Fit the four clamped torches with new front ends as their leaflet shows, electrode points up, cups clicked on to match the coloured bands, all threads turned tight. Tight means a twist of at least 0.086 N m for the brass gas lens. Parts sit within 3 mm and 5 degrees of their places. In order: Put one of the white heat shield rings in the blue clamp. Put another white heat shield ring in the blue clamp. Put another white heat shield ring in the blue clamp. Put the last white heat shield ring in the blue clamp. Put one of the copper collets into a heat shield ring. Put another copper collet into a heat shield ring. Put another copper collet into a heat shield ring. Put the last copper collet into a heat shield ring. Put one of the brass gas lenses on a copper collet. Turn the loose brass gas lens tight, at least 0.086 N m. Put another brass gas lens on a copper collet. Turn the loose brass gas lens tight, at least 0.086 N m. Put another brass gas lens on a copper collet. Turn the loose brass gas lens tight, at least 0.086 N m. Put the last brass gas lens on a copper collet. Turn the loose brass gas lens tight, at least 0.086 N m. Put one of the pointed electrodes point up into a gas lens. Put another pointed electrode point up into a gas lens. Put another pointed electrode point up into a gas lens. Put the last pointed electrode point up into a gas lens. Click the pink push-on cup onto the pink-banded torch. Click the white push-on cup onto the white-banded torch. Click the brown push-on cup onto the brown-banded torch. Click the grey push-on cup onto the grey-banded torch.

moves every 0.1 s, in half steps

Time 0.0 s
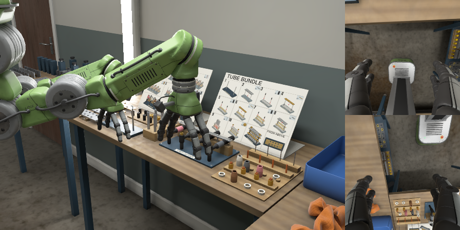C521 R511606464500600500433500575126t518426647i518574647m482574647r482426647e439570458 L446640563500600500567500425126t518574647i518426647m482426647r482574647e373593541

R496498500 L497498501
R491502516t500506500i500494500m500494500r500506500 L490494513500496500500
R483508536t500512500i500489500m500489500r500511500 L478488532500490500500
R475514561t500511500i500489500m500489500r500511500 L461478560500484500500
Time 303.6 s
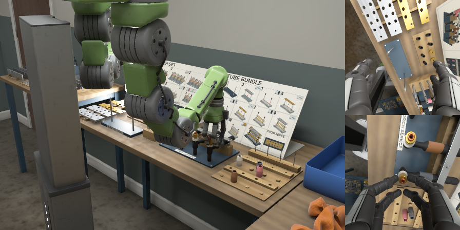C521 R544649559500600500555500583017t518485647i518517647m482508647r482491647e504611497 L439619666500600500592500540126t518574647i518426647m482426647r482574647e438583593

Rr500505500
Rt500508497i500490497m500490495r500509496
Rt500523489i500469485m500470481r500529482
Rt500534478i500454468m500456462r500543464
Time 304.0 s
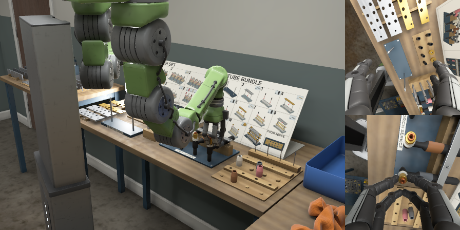C521 R544649559500600500555500583012t518487646i518515646m482504646r482494646e504611497 L439619666500600500592500540126t518574647i518426647m482426647r482574647e438583593

Rt500536475i500451462m500454457r500546458
Rr500545459
Rt501535476m500455458r500545460
Rt501534477
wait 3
R501496498
hold
hold
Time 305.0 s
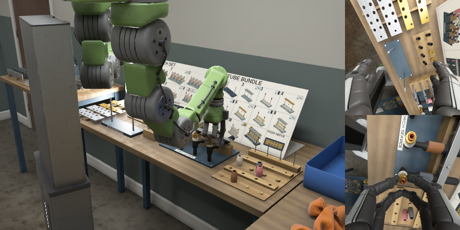C521 R544649559500600500555500583010t518488645i518515646m482504645r482495645e504611497 L439619666500600500592500540126t518574647i518426647m482426647r482574647e438583593

R497494493500542500500
R492496490502584501500
R488496488502606501500
R487494490500602500500t500528484i500460474m500463471r500537472
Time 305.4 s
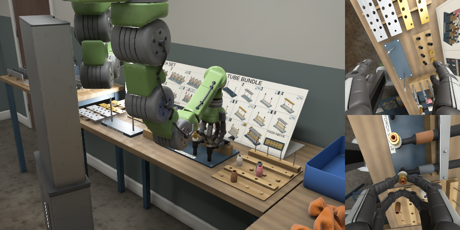C521 R542649558500600500586500551010t518488645i518514646m482504645r482495645e503613496 L439620666500600500592500540126t518574647i518426647m482426647r482574647e438583593

R492494493500566500500t500510496i500485494m500485493r500515493
R498496496500528500500t501499500i500501500m500500501r500500501
Rt501499500m500501500r500499500
Rt501499499i500502500m500501499r500499499
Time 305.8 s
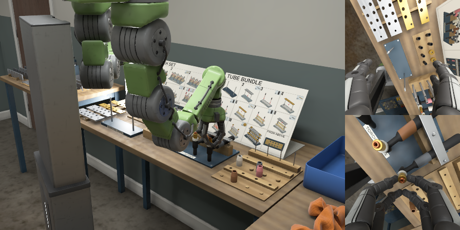C521 R541649557500600500597500524014t517485646i518515646m482505647r482493647e503613496 L439619666500600500592500540126t518574647i518426647m482426647r482574647e438583593

Rt500499499i500502500m500501499r500499499
Rt500495500i500506500m500506500r500494500
Rt501491500i500508500m500514500r500488500
Ri500505500m500514500r500488500
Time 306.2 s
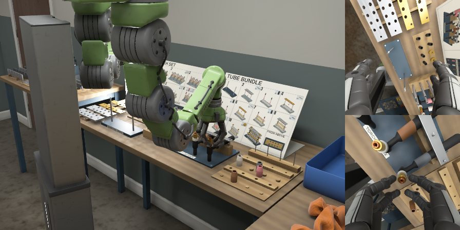C521 R541649557500600500597500524029t518478646i518522646m482514646r482485646e503613496 L439620666500600500592500540126t518574647i518426647m482426647r482574647e438583593

Rt500497500i500501500
Rt500502501r500496501
Rr500498501
Rt500501500
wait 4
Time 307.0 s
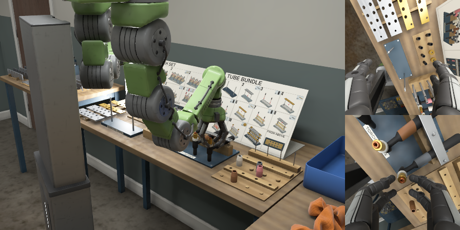C521 R541649557500600500597500524029t518478646i518522646m482521646r482478647e503613496 L439620666500600500592500540126t518574647i518426647m482426647r482574647e438583593

R499500497
hold
hold
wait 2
R498496496
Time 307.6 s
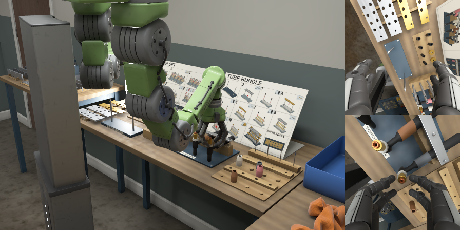C521 R541649557500600500597500524029t518478646i518522646m482521646r482478647e503613496 L439620666500600500592500540126t518574647i518426647m482426647r482574647e438583593

R498478496
R501456498t500502500i500498500m500498500r500503500
R508436502t500504500i500496500m500496500r500505500
R517430507500496500500t500504500r500505500
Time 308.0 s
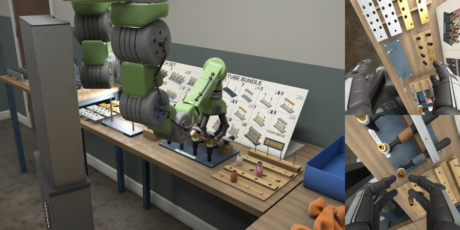C521 R542640558500600500597500524023t518480646i518520646m482519646r482481647e504607497 L439619666500600500592500540126t518574647i518426647m482426647r482574647e438583593

R530446516497472498500t500504500i500496500m500496500
R544470524491442495500t500503499i500495499m500495499r500506498
R552490531488420493500t500512495i500483493m500483493r500518492
R556498535489408491500t500501500i500499500m500499500r500502500
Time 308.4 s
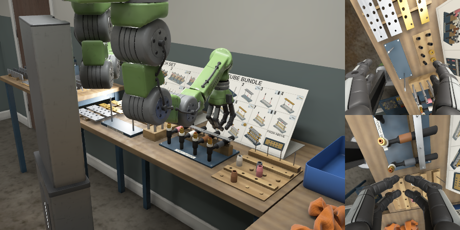C521 R551634563504600494579501562004t518489644i518509643m482509643r482493643e509596504 L439620666500600500592500540126t518574647i518426647m482426647r482574647e438583593

R559502537491404488500t500506498i500491497m500491497r500509497
R562504541492404486500t500495503i500508504m500508504r500491504
R562504544496404484500t500496502
R561504543499404483500i500507503
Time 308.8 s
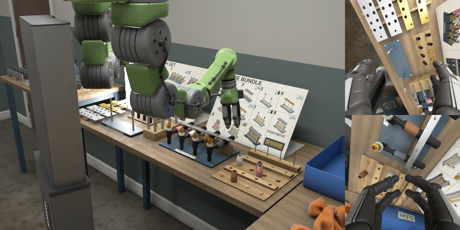C521 R565636572517598495522501598014t518485646i518514646m482514646r482487646e513593511 L439619666500600500592500540126t518574647i518426647m482426647r482574647e438583593

R559506542501402482500
R554506542503402483500m500501500
R544504535507404483500
R533504527509408485500
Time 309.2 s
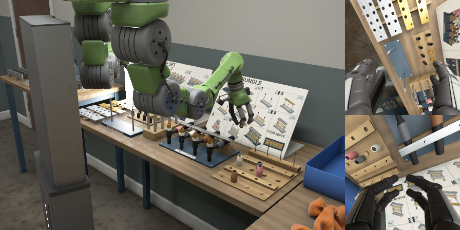C521 R574637580525596510463500593016t518484647i518516647m482516647r482485647e516593512 L439620666500600500592500540126t518574647i518426647m482426647r482574647e438583593

R532516524510426487500
R535530523507446492500
R528540516505472496500
R517540507
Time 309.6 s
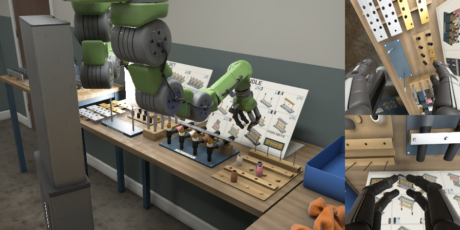C521 R581643586524594524429500570016t518484647i518516647m482516647r482485647e519595511 L439619666500600500592500540126t518574647i518426647m482426647r482574647e438583593

R504530500
R499516497
hold
R499500497
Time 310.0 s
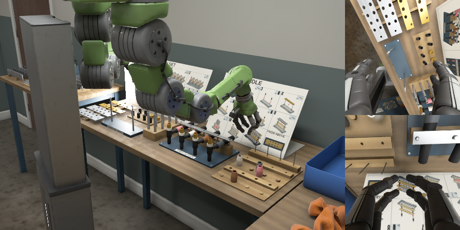C521 R582647586524594524429500571016t518484647i518516647m482516647r482485647e519596510 L439620666500600500592500540126t518574647i518426647m482426647r482574647e438583593

hold
hold
hold
hold
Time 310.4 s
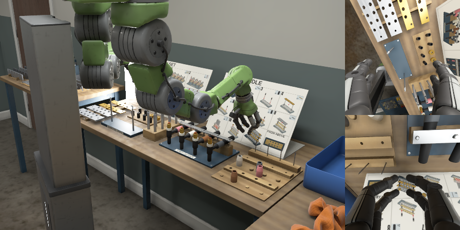C521 R582647586524594524429500571016t518484647i518516647m482516647r482485647e519596510 L439620666500600500592500540126t518574647i518426647m482426647r482574647e438583593

R498498496
hold
hold
hold
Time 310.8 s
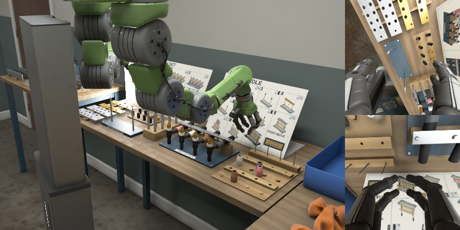C521 R582647586524594524429500571016t518484647i518516647m482516647r482485647e519596510 L439619666500600500592500540126t518574647i518426647m482426647r482574647e438583593

R515500483e511512497
R530500469500498500500e517512491
R542502457e520508486
R543502458e520498486
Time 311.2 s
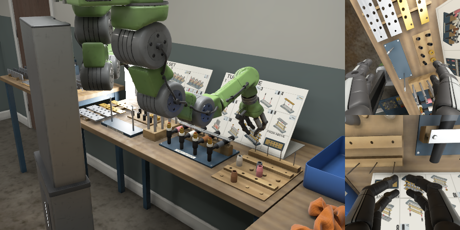C521 R588647580524594524429500570016t518484647i518516647m482516647r482485647e521598508 L439619666500600500592500540126t518574647i518426647m482426647r482574647e438583593

R528520468e513502489
R515530483
R502532492
R499526497
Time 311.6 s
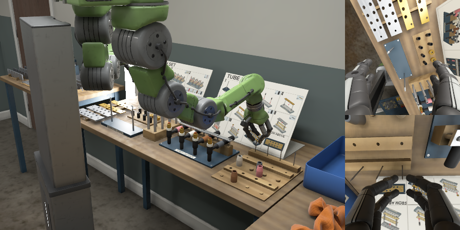C521 R591653577524594524429500570016t518484647i518516647m482516647r482485647e523599506 L439619666500600500592500540126t518574647i518426647m482426647r482574647e438583593

R498514499
R499504497
hold
Rt500503500i500497500m500497500r500503500
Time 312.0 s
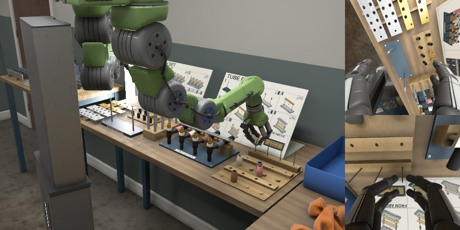C521 R591654577524594524429500570016t518484647i518516647m482516647r482485647e523599506 L439619666500600500592500540126t518574647i518426647m482426647r482574647e438583593

Rt500505500i500495500m500495500r500505500
Rt500505500i500495500m500495500r500505500
Rt500505500i500495500m500495500r500505500
Rt500505500i500495500m500495500r500505500
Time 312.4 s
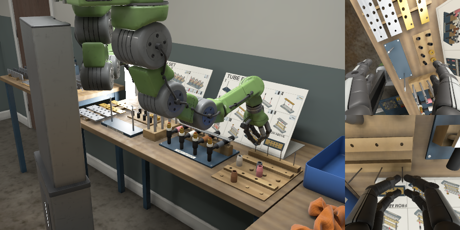C521 R591654577524594524429500570004t518490647i518510647m482510647r482490647e523599506 L439620666500600500592500540126t518574647i518426647m482426647r482574647e438583593

Rt500505500i500495500m500495500r500505500
Rt500505500i500495500m500495500r500505500
Rt500502498i500495497m500497498r500503498
Ri500495497
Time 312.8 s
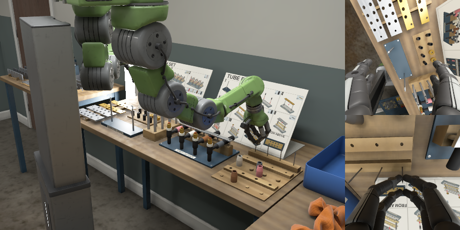C521 R591654577524594524429500570000t518492647i518508647m482507647r482493647e523599506 L439619666500600500592500540126t518574647i518426647m482426647r482574647e438583593

hold
Rt500502499i500497499
R498496499
R499480497
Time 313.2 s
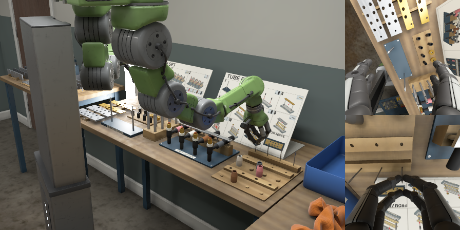C521 R591654578524594524429500570000t518492646i518508647m482507646r482493646e523599506 L439620666500600500592500540126t518574647i518426647m482426647r482574647e438583593

R499460497
R499446497
R499444497
R499442497
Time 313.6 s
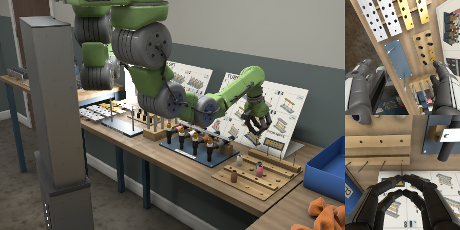C521 R591644578524594525429500570000t518492646i518508647m482507646r482493646e523597507 L439619666500600500592500540126t518574647i518426647m482426647r482574647e438583593

R499444497
R498442496
R494440499
R477438503
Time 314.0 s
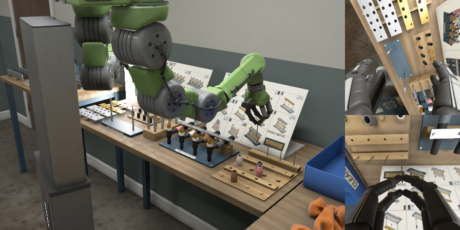C521 R591633578524594525429500570000t518492646i518508647m482507646r482493646e524594508 L439620666500600500592500540126t518574647i518426647m482426647r482574647e438583593

R454440510
R421458520
R393478527
R377492531
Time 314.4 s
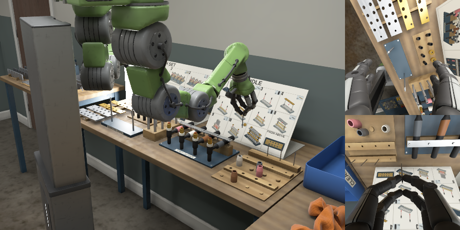C521 R573624583524594525429500570000t518492646i518508647m482507646r482493646e517594509 L439620666500600500592500540126t518574647i518426647m482426647r482574647e438583593

R372496531
R374498532
R375498530
R375498530
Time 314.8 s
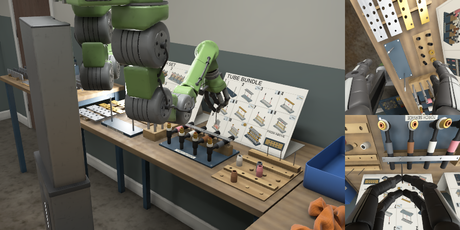C521 R547624590525594525429500570000t518492646i518508647m482507646r482493646e505597510 L439619666500600500592500540126t518574647i518426647m482426647r482574647e438583593

R374496532
R374496532
R374496532
R377496532
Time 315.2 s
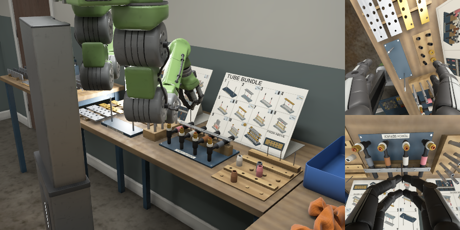C521 R525624596525594524429500570000t518492646i518508647m482507646r482493646e495598512 L439619666500600500592500540126t518574647i518426647m482426647r482574647e438583593

R386498528
R416508520
R450518510
R477516503
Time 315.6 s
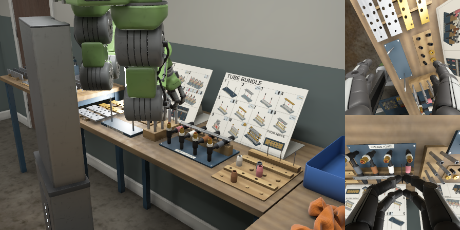C521 R506626601524594524429501570000t518492646i518508647m482507646r482493646e488597515 L439620666500600500592500540126t518574647i518426647m482426647r482574647e438583593

R491508499
hold
hold
hold
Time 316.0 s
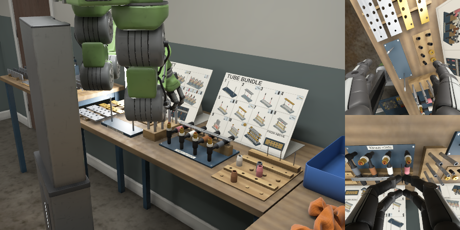C521 R506626601524594524429500570000t518492646i518508647m482507646r482493646e487598515 L439619666500600500592500540126t518574647i518426647m482426647r482574647e438583593

hold
hold
hold
hold
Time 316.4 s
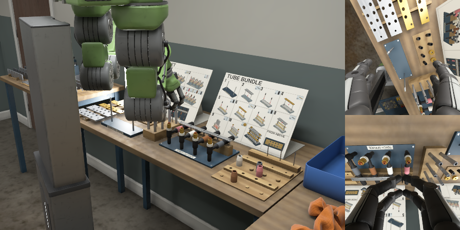C521 R506626601524594524429500570000t518492646i518508647m482507646r482493646e487598515 L439620666500600500592500540126t518574647i518426647m482426647r482574647e438583593

R491500504502500501500
R483502509504500500500
R478502513504500500500
R479502511504500500500
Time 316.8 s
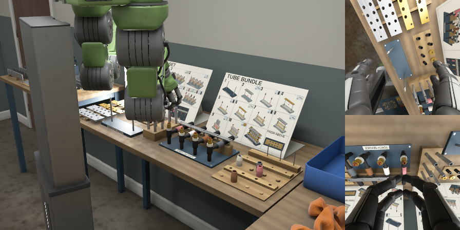C521 R503627604524593526429498570000t518492646i518508647m482507646r482493646e486598515 L439619666500600500592500540126t518574647i518426647m482426647r482574647e438583593

R487508506
R496516500
R499524497502500501500
R499532497
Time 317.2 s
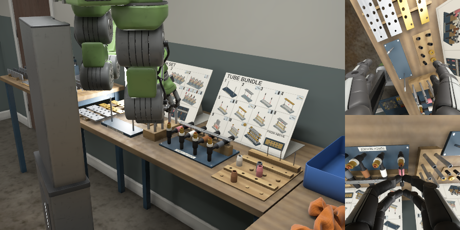C521 R502631604523593527429497570000t518492646i518508647m482507646r482493646e486600515 L439619666500600500592500540126t518574647i518426647m482426647r482574647e438583593

R499536497
R499536497
R499534497
R499532497
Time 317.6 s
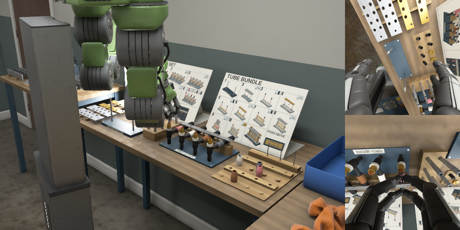C521 R502639605523593527429497570000t518492646i518508647m482507646r482493646e486602513 L439620666500600500592500540126t518574647i518426647m482426647r482574647e438583593

R499518497
hold
hold
R499498497t500502500i500498499
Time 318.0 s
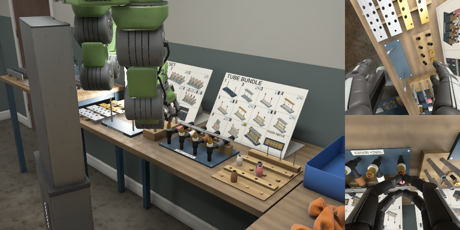C521 R502640605523593528429497570000t518492646i518508647m482507646r482493646e486603513 L439619666500600500592500540126t518574647i518426647m482426647r482574647e438583593

Rt500501500i500499500m500499500r500501500
Rt500499500i500501500m500501500r500499500
Rm500502500r500498500
Rt500498500i500502500m500502500r500498500
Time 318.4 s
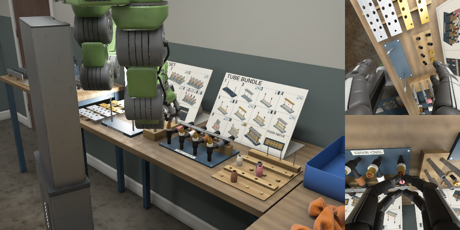C521 R502640605523593528429497570003t518490647i518509647m482508646r482492646e486603513 L439619666500600500592500540126t518574647i518426647m482426647r482574647e438583593

Rt500497500i500503500m500503500r500497500
Rt500494500i500507500m500506500r500494500
Rr500494501
Rm500505501r500495501
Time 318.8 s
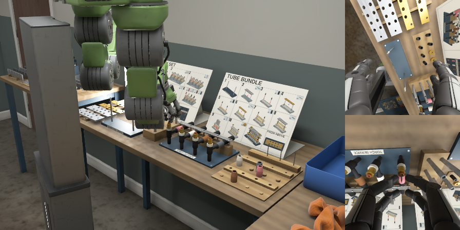C521 R502640605523593528429497570014t518485647i518515647m482514646r482487646e486603513 L439619666500600500592500540126t518574647i518426647m482426647r482574647e438583593

hold
Rr500498500
hold
R499496497
R499476497
R502452497
